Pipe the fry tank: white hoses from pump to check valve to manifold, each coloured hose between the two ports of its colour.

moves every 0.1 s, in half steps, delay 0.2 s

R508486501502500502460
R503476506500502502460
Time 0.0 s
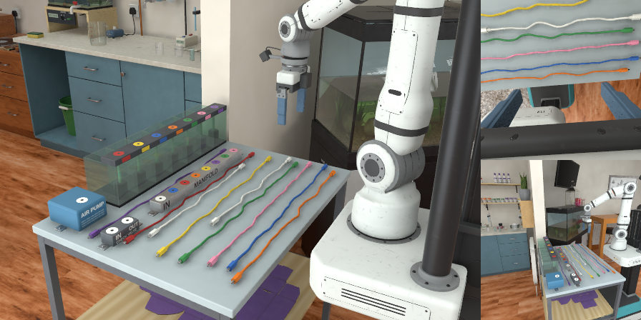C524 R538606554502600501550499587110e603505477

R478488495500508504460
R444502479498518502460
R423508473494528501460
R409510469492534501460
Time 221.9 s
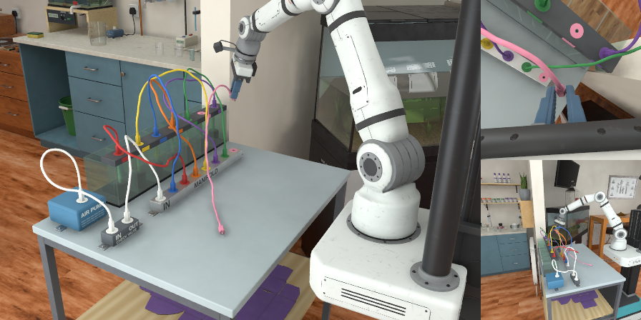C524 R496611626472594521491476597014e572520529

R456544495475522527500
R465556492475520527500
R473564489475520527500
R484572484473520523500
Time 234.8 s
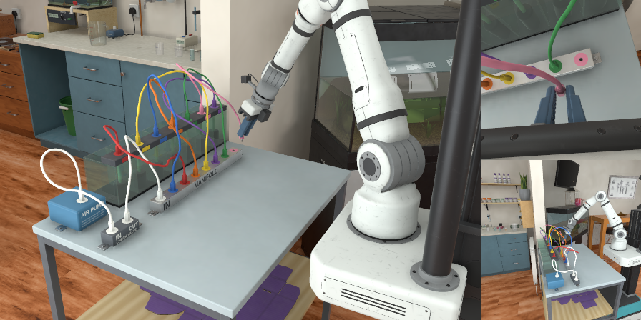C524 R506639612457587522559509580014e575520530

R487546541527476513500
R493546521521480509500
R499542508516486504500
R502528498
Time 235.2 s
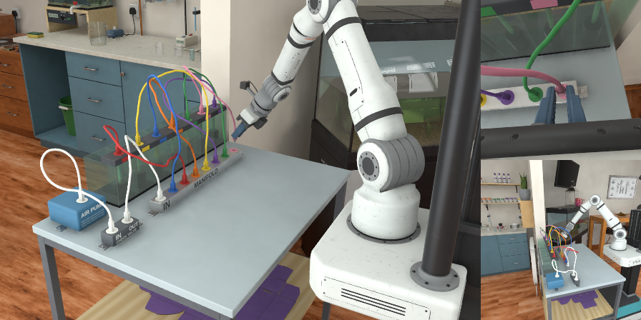C524 R502648623446579530550501587014e572527540

hold
hold
hold
hold
hold
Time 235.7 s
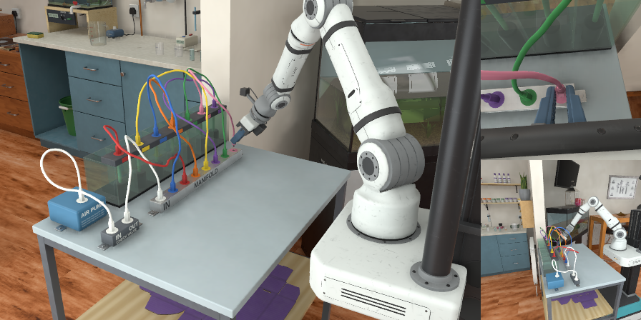C524 R502651623446578531549500587014e571529542

R505506491
hold
hold
hold
hold
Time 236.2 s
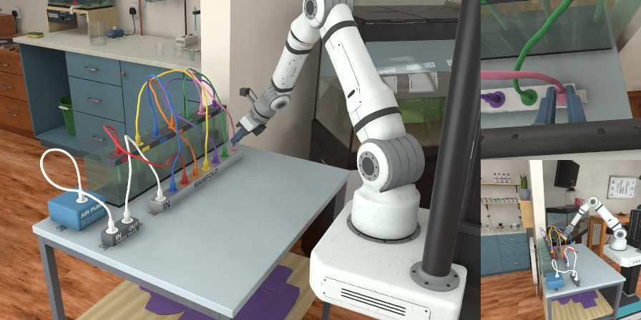C524 R501651623446578531549500587014e571529542

R507510493506492501500
R507514493
R507518491
R507516491
R507516491
R507516493
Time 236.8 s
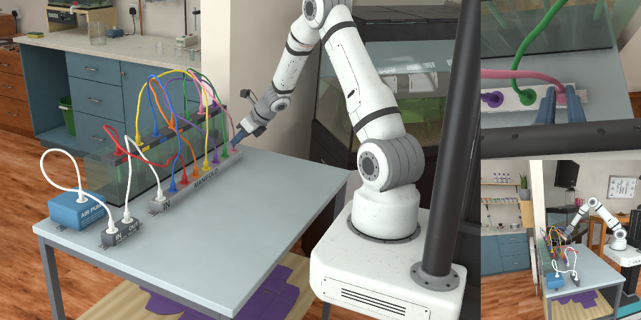C524 R501653623445577531549500587014e571530543

R507518493
R507518491
R507520491
R507522491
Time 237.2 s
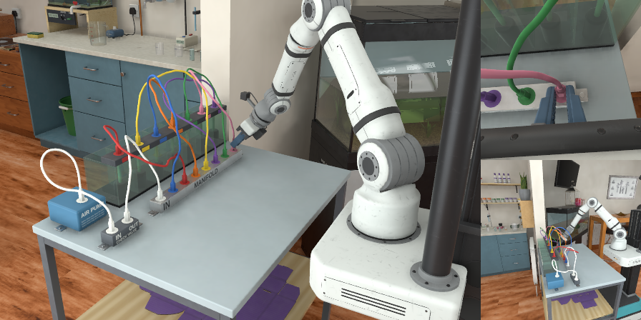C524 R502654623444577531549500587014e571531544

R505524491
R505526491
R505526491
hold
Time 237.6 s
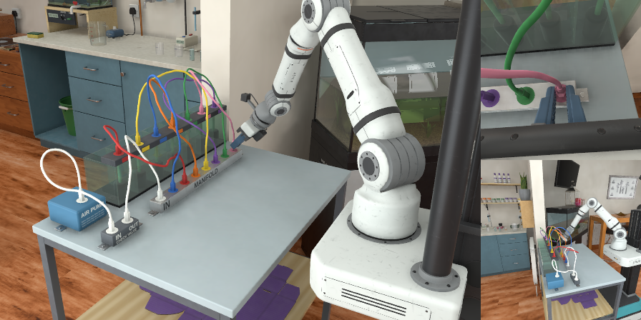C524 R502656623444577532549500587014e570532545

hold
R507514491
R507510491504490497512
hold
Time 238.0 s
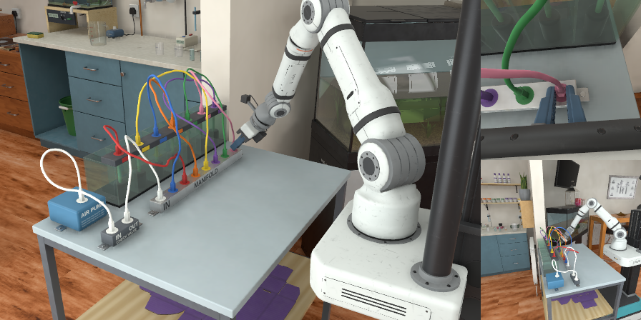C524 R502656623444577532549500587014e570532545

R507508491504492497500
hold
hold
hold
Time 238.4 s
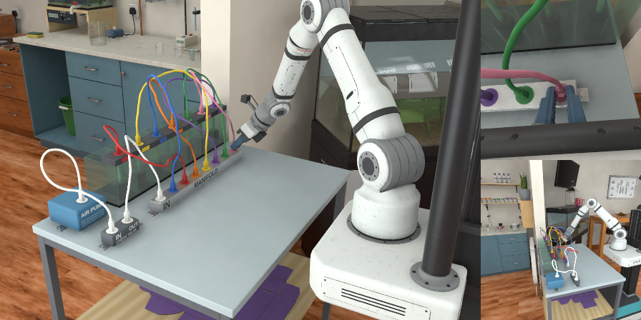C524 R502656623444577531549500587014e570532545

hold
hold
R505506493
hold
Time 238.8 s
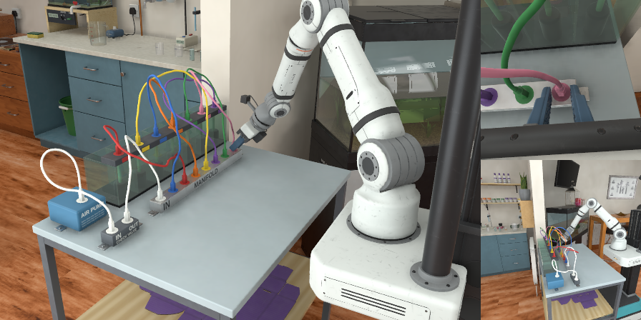C524 R502656623444577531549500587026e570532545

hold
hold
R520488482
R536468470504492497500
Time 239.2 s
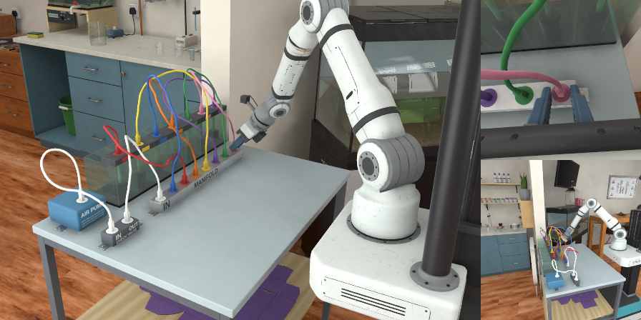C524 R501656623444577531549500587026e570532545

R554446454503492494500
R562438439499490490534
R559438427497490488500
R554440416498490486500
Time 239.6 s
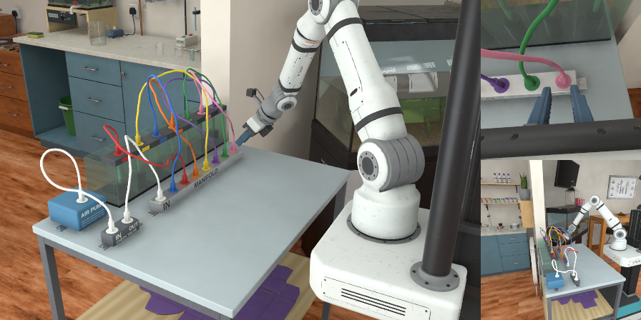C524 R509646616446579530549500587026e576523536

R549444409498492486500
R544446407498490484500
R540448404498490486500
R536448402498490486500
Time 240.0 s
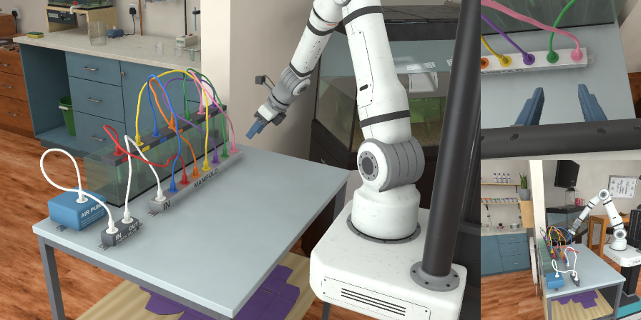C524 R518634599454585526549500587056e584512517

R534448399495492487500
R534448401495494487500
R533454409493496487500
R528458419493500489500
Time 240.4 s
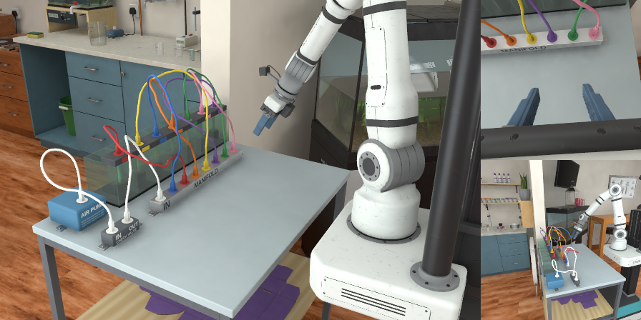C524 R523623580461589523550500587060e593506495

R522464438495500491500
R519470456495500493500
R517480478
hold
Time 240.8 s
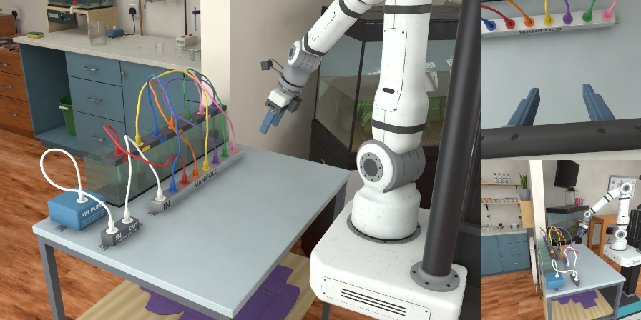C524 R526616566467592520550499587060e600505482

R510490501
hold
hold
hold
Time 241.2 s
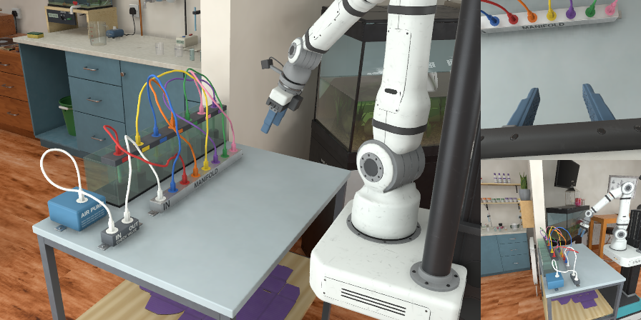C524 R526615565468593519550499587060e601505481

hold
hold
hold
hold
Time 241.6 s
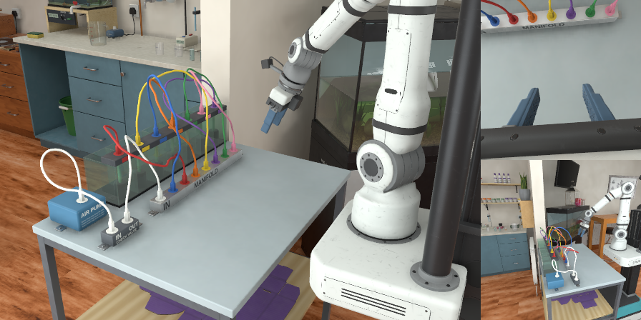C524 R526615565468593519550499587060e601505481

hold
hold
hold
hold
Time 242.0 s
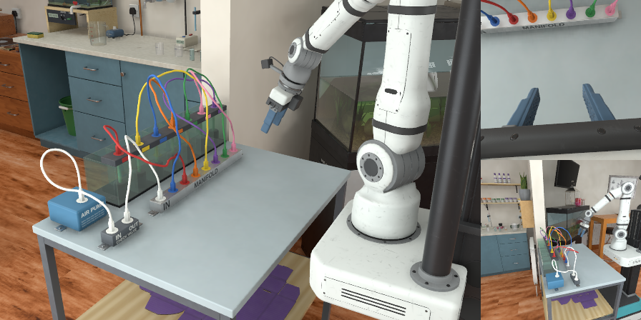C524 R526615565468593519550499587060e601505481

done
